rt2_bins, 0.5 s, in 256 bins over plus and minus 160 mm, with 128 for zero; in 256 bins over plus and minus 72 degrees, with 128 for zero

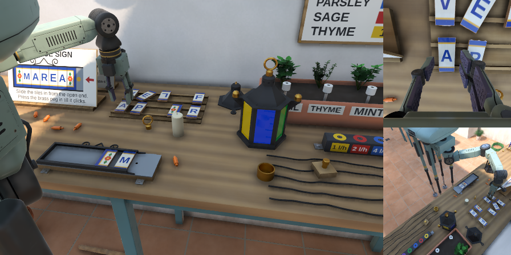R 775 17 60, 9 0 -100, -4 -100 0, 47. Base. Camera -25 -342 482, 82 12 -55, 13 -99 -3

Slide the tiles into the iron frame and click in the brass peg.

0 132 128 109 128 135 128 155 128 128 128
